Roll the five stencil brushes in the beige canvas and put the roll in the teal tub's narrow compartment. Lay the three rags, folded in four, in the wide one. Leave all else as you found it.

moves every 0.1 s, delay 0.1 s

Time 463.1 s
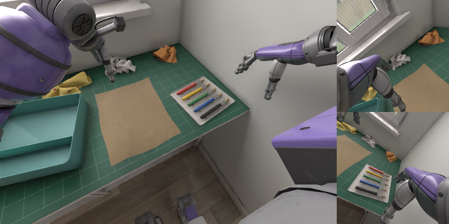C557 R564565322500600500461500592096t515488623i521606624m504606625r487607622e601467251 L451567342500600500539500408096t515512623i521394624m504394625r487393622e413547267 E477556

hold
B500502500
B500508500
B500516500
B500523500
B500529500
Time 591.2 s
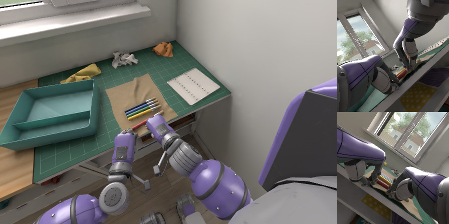C557 R483618313471585544454447572000t515543625i525547624m506550627r490543555e568599230 L466619306496571570503570429000t515468625i523455624m506456624r490460566e406585215 E477556

Lr500500498
hold
L500499501
L500498501
L500496500e498498503
L499496500
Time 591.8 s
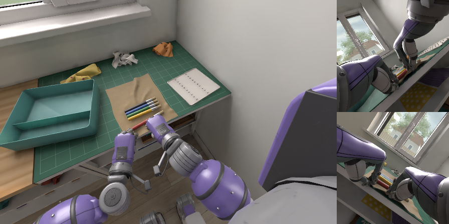C557 R483618313471585544454447572000t515543625i525547624m506550627r490543555e568599230 L466618306496571570503570429000t515468625i524455624m507456624r490460563e406585215 E477556

L499496499t500491497i499502499
L500497498t501491497m499502499r500499499
Lt501490497i498503499m499503499r500499498
L500498499t501489496i498504498m499504498r500499498
Lt501488496i498505498r500500497
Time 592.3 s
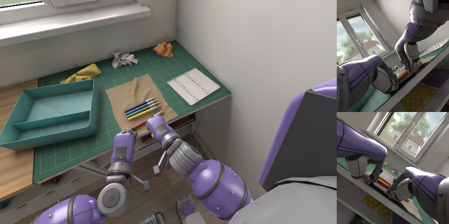C557 R483618313471585544454447572000t515543625i525547624m506550627r490543555e568599230 L466617305496571570503570429000t515466624i523454624m506455624r490459561e405584215 E477556

Lt501487496m499504498r500499497
Lt501486495i498506497m499505497
Lt501485495r500499498
Lr500499498
hold
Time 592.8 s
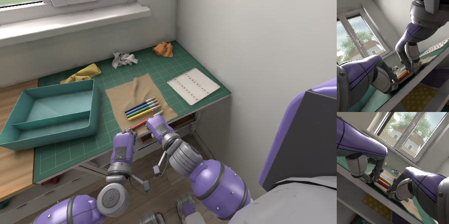C557 R483618313471585544454447572000t515543625i525547624m506550627r490543555e568599230 L466616305496571570503570429000t515464624i524454624m505456624r490458557e405584215 E477556

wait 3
R500500500501500500500t504533483i494488494m498481488r500500501
R500500501t503520490i496496497m499491493r500499503
R499500502502500501500t501498498i498510501m500508498r500497506
R498499502502500502500t500485500i499517501m500516500r500497507e502500502
R498499502502500502500t500482501i500516501m501516500r500498507e503500504
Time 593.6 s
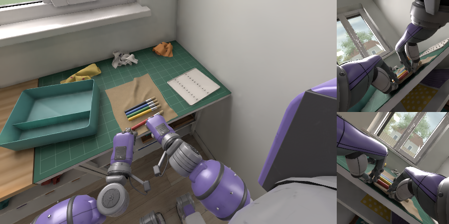C557 R482618314471584546454446571000t515544624i524551625m506553626r490541559e567599230 L466616305496571570503570429000t515464624i524454624m505456624r490457556e405584215 E477556

R498499502503500501500t499485501i500512500r500500505e503500504
R499500503503500501500t500494500i499505500m500503499e503500503
R499499503502500502500t500499500i500501500m500499500r500501501e502500503
R498499502502500502500t500501500i500499500e500500501
R498500502502500501500m500499500e498500499
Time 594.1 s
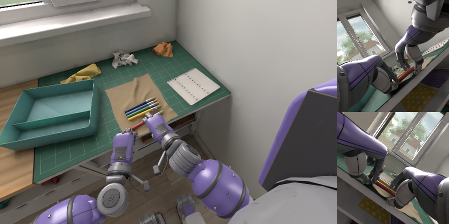C557 R481617315468581549456442568026t515526624i524567625m506567625r490540566e569599232 L466616305496571570503570429000t515464624i524454624m505456624r490457556e405584215 E477556

R498500502502500501500e498500498
R499500502502500501500e498500498
Re499500498
R500500500
L500500500
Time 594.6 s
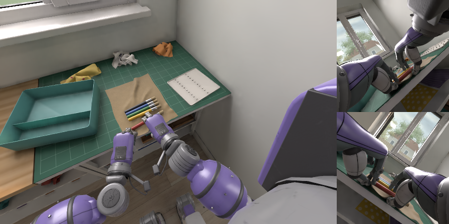C557 R481617316467579552457439566024t515527624i524567625m506566625r490540566e568599231 L466616305496571570503570429000t515464624i524454624m505456624r490457556e405584215 E477556

hold
hold
hold
R502500501
R503500502
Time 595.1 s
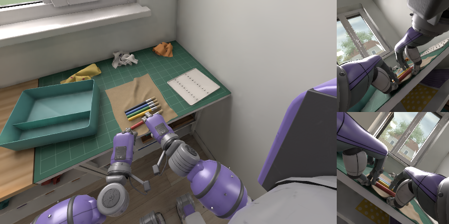C557 R481617316467579552457439566024t515527624i524567625m506566625r490540566e568599231 L466616305496571570503570429000t515464624i524454624m505456624r490457556e405584215 E477556

R505500502501500501500
R506500503
R507500503501500501500
R507500504
R507500504501500501500
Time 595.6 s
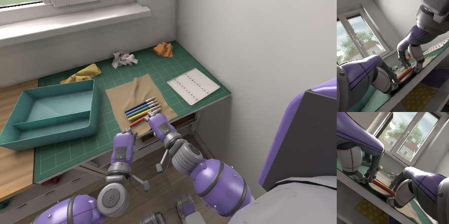C557 R483617318466578553458437566024t515527624i524567625m506566625r490540566e570598231 L466616305496571570503570429000t515464624i524454624m505456624r490457556e405584215 E477556

R507500504502500501500
R507500503
R508501503501500501500
R507500504501500501500
R507501504
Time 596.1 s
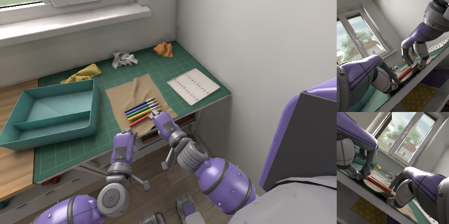C557 R487617320465576554459435564024t515527624i524567625m506566625r490540566e572597230 L466616305496571570503570429000t515464624i524454624m505456624r490457556e405584215 E477556

R507500504501500500500
R507500503502500501500
R506500503
R504500502
hold
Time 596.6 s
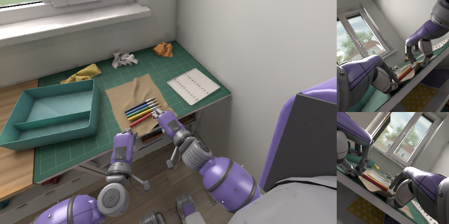C557 R490617321464575556460433563024t515528624i524567625m506566625r490540566e574596230 L466616305496571570503570429000t515464624i524454624m505456624r490457556e405584215 E477556

hold
hold
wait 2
R501500501
R502500503
R504500505501499500500
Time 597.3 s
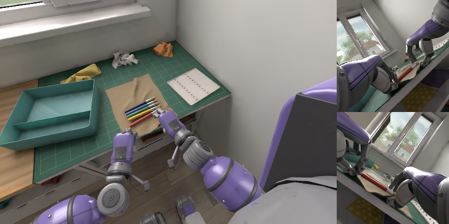C557 R491617322464575556460433563024t515528624i524567625m506566625r490540566e575596230 L466616305496571570503570429000t515464624i524454624m505456624r490457556e405584215 E477556

R505500506
R505500506501499501500
R505500507
R505500506
R505500506501499500500
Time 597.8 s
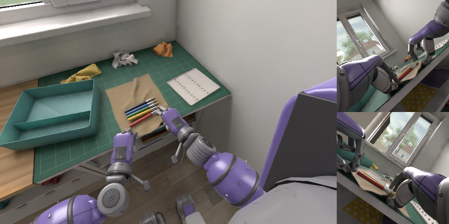C557 R494617325463574556459432561024t515528624i524567625m506566625r490540566e577596233 L466616305496571570503570429000t515464624i524454624m505456624r490457556e405584215 E477556

R506500506
R506500506501499501500
R506500505
R506500505501499501500
R506500505
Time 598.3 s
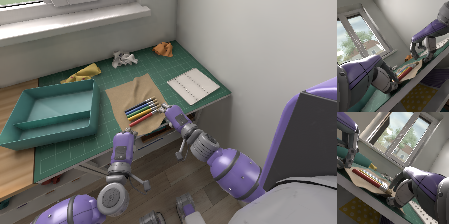C557 R496617328461572557459431560024t515528624i524567625m506566625r490540566e580595235 L466616305496571570503570429000t515464624i524454624m505456624r490457556e405584215 E477556

R506500506501499500500
R506500506501499501500
R506500505
R505501504500499500500
R503500503500499500500
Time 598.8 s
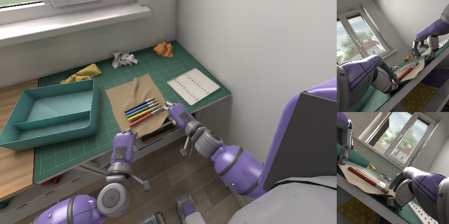C557 R500617331459571557459430558024t515528624i524567625m506566625r490540566e582594237 L466616305496571570503570429000t515464624i524454624m505456624r490457556e405584215 E477556

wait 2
R500500500
hold
Rt500502500i500497500m500497500
Rt500504500i500495500m500495500
R501501499t500504500i500495500m500495500
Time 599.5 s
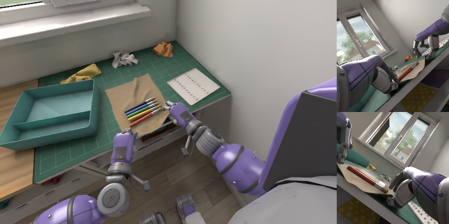C557 R500617331459571557459430558022t515528624i524565625m506565625r490540566e583594238 L466616305496571570503570429000t515464624i524454624m505456624r490457556e405584215 E477556

Rt500504500i500495500m500495500
R501502499t500504500i500495500m500495500
Rt500504500i500495500m500495500
R500501499t500504500i500494500m500495500
R500501499t500504500i500494500m500495500
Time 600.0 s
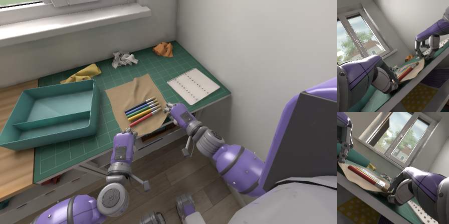C557 R500618331459571557459430558007t515535624i524557626m506557625r490540566e583594237 L466616305496571570503570429000t515464624i524454624m505456624r490457556e405584215 E477556

R501501499t500504500i500494500m500495500
R501501499t500504500i500494499m500494500
Rt500504500i500494499m500494500
Rt500505500
Rt500506500
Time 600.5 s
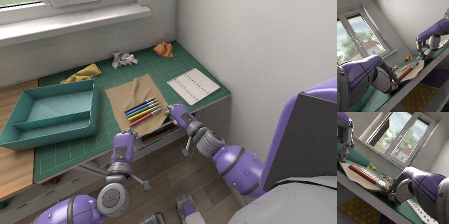C557 R501618330459571557459430558000t515538625i525550625m507550626r490540566e583594236 L466616305496571570503570429000t515464624i524454624m505456624r490457556e405584215 E477556

Ri499498499
Rt501516494i497493497m499491495r500500499
Rt503528487i495487494m498485491r500500497
Rt504536481i493483492m497480488
Rr500500497
Ri493486493r500500497
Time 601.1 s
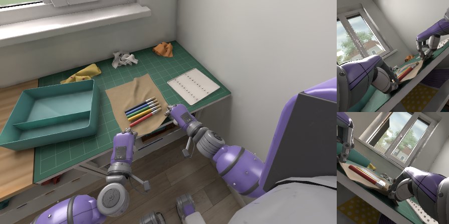C557 R501618330459571557459430558000t516542625i526547625m506549626r490540564e583594236 L466616305496571570503570429000t515464624i524454624m505456624r490457556e405584215 E477556

Ri493486493
Ri494485493m498482488r500500497
hold
Rr500501497
Ri495484492
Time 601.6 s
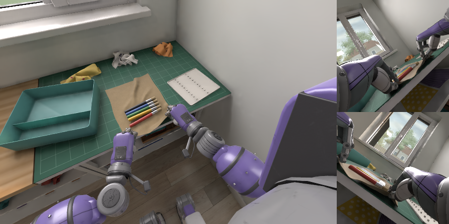C557 R501618330459571557459430558000t515542625i523547625m506548626r490540559e583594236 L466616305496571570503570429000t515464624i524454624m505456624r490457556e405584215 E477556

R500498500499500499500r500501498 L499499501499499500500
R500496500498499499500r500501498 L499497502498498500500
R500493501497499498500 L498495503496498499500
R500492502496499497500r500501499 L497494504495497499500
R499490502496499496500 L496494505494497499500
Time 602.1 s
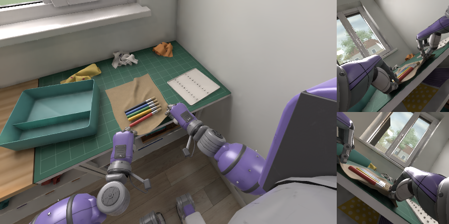C557 R501617330459573555457432559000t515542625i523548625m506548626r490542556e586592240 L465615306495573568505568427000t515464624i524454624m505456624r490457556e405584216 E477556

R499491502495498496500r500501500 L496493505494497500500
R499491502494498496500 L496493505493497500500
R498491503494499495500 L497493505493497499500
R498492504494499495500e510489533 L496493506492497499500
R497493505493499495500 L496493507492497499500
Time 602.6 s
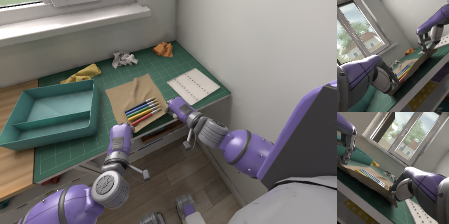C557 R500612331464581547451441564000t515542625i523548625m506549627r490543556e594588254 L463612308493581559510559420000t515464624i524454624m505456624r490457556e405584219 E477556

R497493505493499495500 L497493507491497498500
R497493505493499494500 L497493507491498498500
R497493505493498494500 L497493507491498499500
R496494506493498495500 L496494507492498499500
R496495507493499495500 L496495508492497498500e499494517
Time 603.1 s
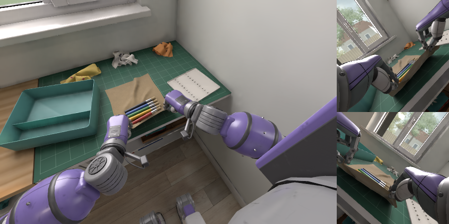C557 R499609333472589536444454569000t515542624i524548625m506549627r490543556e596583270 L461609311492589545515546412000t515464624i524454624m505456624r490457556e405582226 E477556

R496495507493499494500 L496496508491497498500
R496496507493499494500 L496496508491498498500
R496497508493499494500 L496497508491498498500
R495497508493499494500 L495497509491498498500
R495497508493499494500 L495497509491498498500
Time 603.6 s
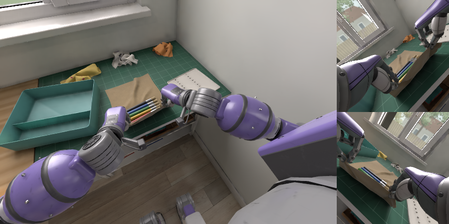C557 R497607337480595524439469573000t515543624i524548625m506549627r490543556e592580282 L460607315494595530520531407000t515464624i524454624m505456624r490457556e405580235 E477556

R495498508494499494500 L495497508491498498500
R495498507494499495500 L496498508492498498500
R495499507493499495500 L495499508492498498500
R495500508493499494500 L496501508491498498500
R495501508493499494500 L495501509491497498500
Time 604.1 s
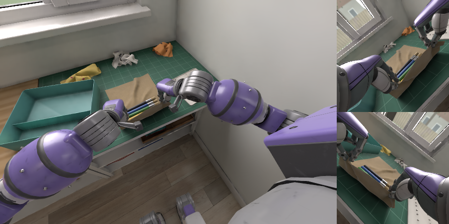C557 R495606340490599512436484575000t515543624i524549625m506549627r490543556e585579292 L457606318497599515524515404000t515464624i524454624m505455624r490457556e406577242 E477556

R495501508494499494500 L495502509492497498500
R495502509493500494500 L495501508492498497500
R495502508493499494500 L496502508492498497500
R495502508494499494500 L496502508491498498500
R496503508494499494500 L496503508491498498500
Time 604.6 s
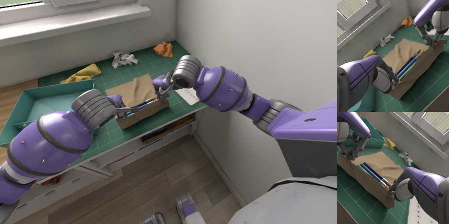C557 R493607344500600499434501575000t515544624i524549625m506549627r490543556e577578299 L455607322501600499529499404000t515464624i524454624m505455624r490457556e408576248 E477556

R496504508494500494500 L495503508492499497500
R495504508494500494500 L495504508492499497500e501493510
R494504508493500494500 L495504508492500498500
R495505508493500494500 L496505508492500498500
R496505507494500494500 L496506508492500497500
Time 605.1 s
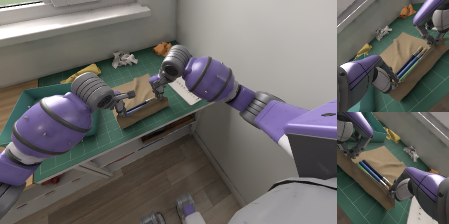C557 R491609348511599487434517573000t515544624i524549625m506549627r490543556e568576306 L453609326505599484530483406000t515463623i524453624m505455624r490457556e410573254 E477556

R496505507494500494500 L495506507492500497500
R495506507494500494500 L496506507492500497500
R496507507494500494500 L496506507492500497500
R496507507494500494500 L496507507491500497500
R496506506494500494500 L497507506492500498500
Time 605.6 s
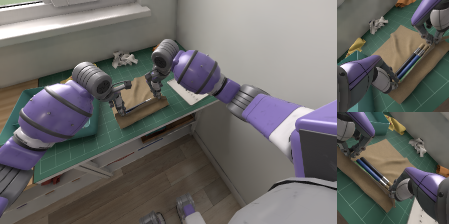C557 R489612351522595476437532570000t516544624i524549625m506549627r490543556e558574310 L451612329510595469529468410000t515463623i524453624m505455624r490457556e413571259 E477556

R497506504495500495500 L497506505494500498500
R498504503496500497500 L498504503496500498500
R499502502 L499502502498500499500
hold
L500500500
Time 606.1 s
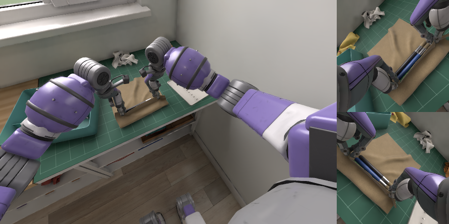C557 R488614353528591468439542567000t516544624i524549625m506549627r490543556e552572312 L450615331513591460528458414000t515463623i524453624m505455624r490457556e416569263 E477556

hold
R500500500500500499500
R499500501 L499500501
R499500502 L498500502
R499501504 L498501503
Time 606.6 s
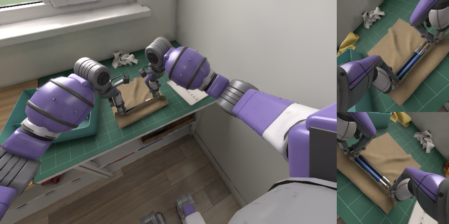C557 R488615353529590468440543567000t516544624i524549625m506549627r490543556e551572313 L450615331513591460528458414000t515463623i524453624m505455624r490457556e416569263 E477556

R498501505 L497501504
R497501505 L497501505
R497500505 L496500505
R498500504 L497500503
R499501503 L498501502
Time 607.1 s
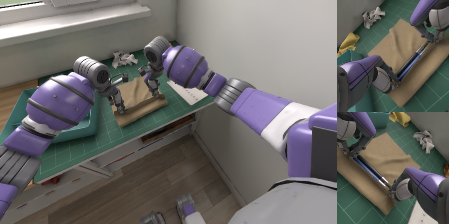C557 R487615355529590468440543567000t516544624i524549625m506549627r490543556e549571313 L449615333513591460528458414000t515463623i524453624m505455624r490457556e417569264 E477556

L499501501
R500500501
hold
hold
R500500501501500501500t504531483i494483492 L499500501501500501500
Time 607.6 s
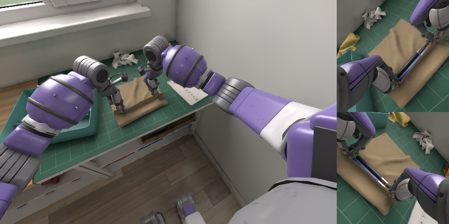C557 R486615356529590468440543567000t516544624i524549625m506549627r490543556e548571313 L448615334513591460528458414000t515463623i524453624m505455624r490457556e417568264 E477556

R499500502503500503500t502520490i498494497m499490492r500499502 L498500502503500501500t501493498i499500500m501498499r500501502
R499500503504500504500t500498498i499506500m500507497r500499505 L497500503506500502500t500504500i500489502m501485501r500501505
R498500504506500505500t499482501i499517501m499518500r500497509 L497500504507500503500t499512501i500482502m501481501r500503507
R497500505506500506500t498478501i499519499m498517499 L498500505508500503500t499514501i500482501m500482501r500502507
R497501505506500506500t499480501i499515499m499515500r500499505 L497501505508500502500t500509501i499486500m500487501r500501505
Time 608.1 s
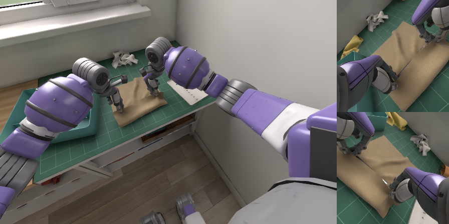C557 R486615357524594474438535570001t516541623i524557626m507556625r490541561e551572312 L447615335511594466529465411008t515467624i524444626m506443625r490459561e416569262 E477556

R498501504506500506500t500492500m500506499e512503497 L497501503508500503500i499493499m500493500
R500501503507500506500t500499500i500506500m500502500 L497500501508500503500m500497500
R501501502507500506500i500501500 L498500500509500503500
R502500501507500506500i500498500 L498500499509500503500
R502500501507500507500m500499500 L498501499509500503500
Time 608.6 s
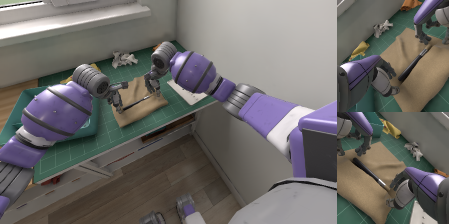C557 R485615360514598485435520573032t515524624i523572625m506570625r490540566e557574310 L446615337506598481530480407030t515476625i523431625m506431625r490460566e413571258 E477556

R502500502507500507500 L498500499509500503500
R501501502507500507500 L497501499509500503500e493502489
R501501502507500506500 L498501500509500503500
R500501503507500506500 L497501502509500503500
R499502503506500506500 L498501502509500502500
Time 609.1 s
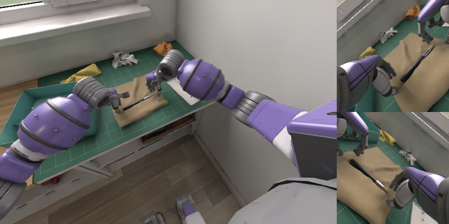C557 R485616361502600498433503574030t515524624i523570625m506569625r490540566e564577306 L444616338500600497531497405030t515476625i523430625m506431625r490460566e410573252 E477556

R499501504506500506500 L497502502509500503500
R499501504507500506500 L497502503508500503500
R498501505506500505500 L498502504507500502500
R497502505504500504500 L497501505505500501500
R496501506502500503500 L496501506503500501500
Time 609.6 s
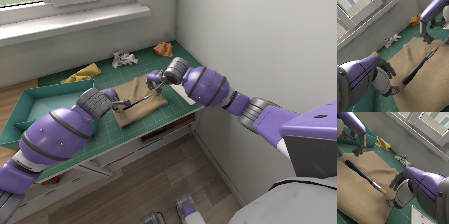C557 R484616364492599510434487574030t515524624i523570625m506569625r490540566e568580302 L443616340496599512531513406030t515476625i523430625m506431625r490460566e409576248 E477556

R496501507502500502500 L495500507502500501500
R497497507 L496497506502500501500
R498493505 L496493505
R499489504 L497489504
R499488504 L497487502
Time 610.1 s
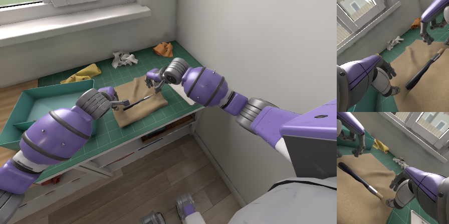C557 R482615367489599512434483573030t515524624i523570625m506569625r490540566e566580302 L441615343495599516530517406030t515476625i523430625m506431625r490460566e409576248 E477556

R500489504 L498489501
R500492502 L498492501
R500496501
hold
hold
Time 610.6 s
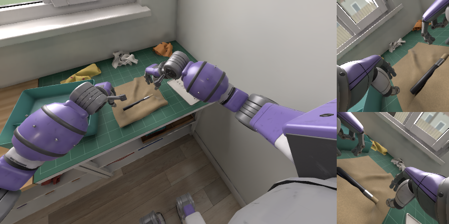C557 R482611368489599512434483573030t515524624i523570625m506569625r490540566e566578304 L440611344495599516530517406030t515476625i523430625m506431625r490460566e408574249 E477556

hold
R498499496500501500500t500493500i500507500m500507500 L500497496500501500500
R496498492499502499500t500488500i500512500m500513500 L501495490501503500500
R494497487498503498500t500483500i500516500m500517500 L502492483501504500500e487496488
R493497484497504498500t500482500i500517500m500517500 L502490479501505500500
R492497481497504498500t500482500i500514500m500517500 L502488477502506501500
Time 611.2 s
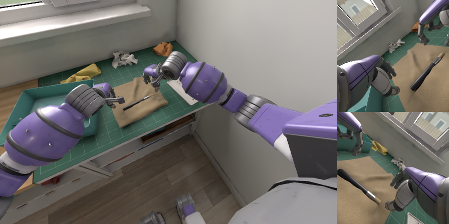C557 R481610365490599511436485575053t515513624i523581625m506581625r490540566e565579304 L440609340495598517527518405030t515476625i523430625m506431625r490460566e405574246 E477556

R492497481497504497500t500482499i500517500m500517500 L503489478502506501500
R491499481496504497500t500486499i500513500m500514500 L503491477502506500500
R490500482496504497500i500508499 L502493477502506500500
R490501481497504498500i500503499 L501495476502506500500
R491501482497504498500 L501496477503506500500
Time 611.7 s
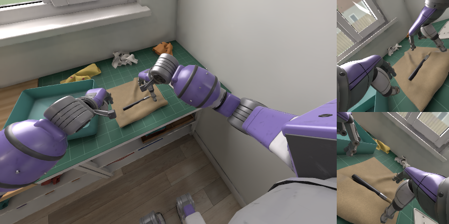C557 R476609355495600506441493581096t515488623i523604625m506605625r490540566e560581303 L441603328496598522517522404030t515476625i523430625m506431625r490460566e398571236 E477556

R491503482497504498500 L502497476503506500500
R490503482497504498500 L502498477503506501500
R490504482497504497500 L501498477504506501500e489490476
R491503484497504498500 L501499478504506500500
R493504487498503498500 L502501480503506500500
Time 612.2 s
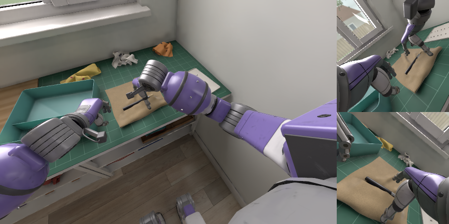C557 R471610346499600501447499585096t515488623i524606624m506606625r490540566e553584301 L442601316498596528506528404030t515476625i523430625m506431625r490460566e393568224 E477556

R495505490498502499500 L503503483503505500500
R497506494 L503505485503505500500
R499507497 L503506487503505499500
R500507499 L503508488503505500500
R500506500e503499500 L504507489503504500500
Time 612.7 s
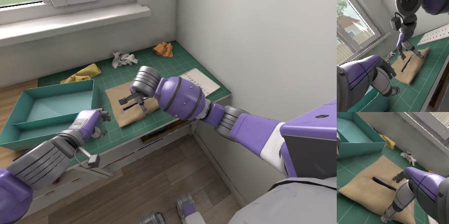C557 R469613341501600498450502587096t515488623i524606624m506606625r490540566e550586299 L443603308501594534497534406030t515476625i523430625m506431625r490460566e390565213 E477556

R500505500 L504506491502503500500
R500504500 L503505493501503500500
R500503500
hold
hold
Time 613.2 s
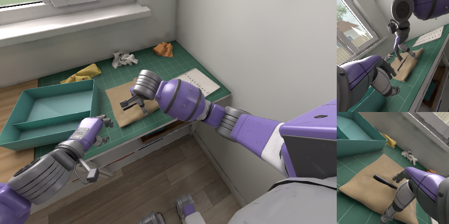C557 R469615341501600498450502587096t515488623i524606624m506606625r490540566e551586299 L445606304503593537491537407030t515476625i523430625m506431625r490460566e389565208 E477556

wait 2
R500501500
R500503500
R501505500
R500506500
R500507500
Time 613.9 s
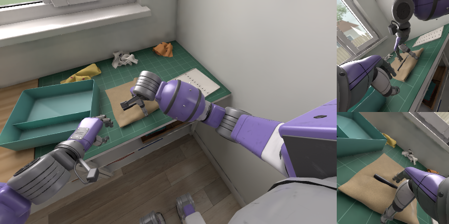C557 R469617341501600498450502587096t515488623i524606624m506606625r490540566e551586299 L445606304503593537492537407030t515476625i523430625m506431625r490460566e389565208 E477556

R500507500
R500506500
R500504500
hold
hold
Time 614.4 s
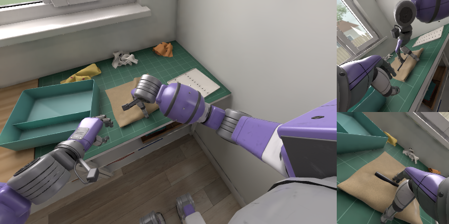C557 R469620341501600498450502587096t515488623i524606624m506606625r490540566e551587298 L445606304503593537492537407030t515476625i523430625m506431625r490460566e389565208 E477556

hold
R500500499t500511501i500494501m500495500
R501500499t500516501i500489501m500489500
R501500499t500515501i500488501m500488500
R501500499t500512500m500488500
R501500498t500507500i500492499m500488500
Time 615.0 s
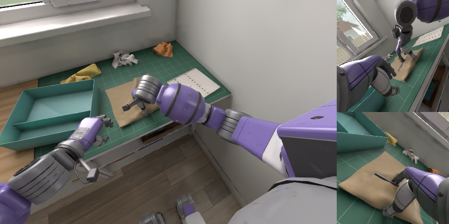C557 R469620341501600498450502587079t515502624i523594626m506596625r490540566e552587297 L445606304503593537492537407030t515476625i523430625m506431625r490460566e389565208 E477556

R501500498i500501500m500499500
R501500498t500512500i500499500m500497500r500500498
Ri500499500r500500497
R501500499m500495500
R501500499r500500497
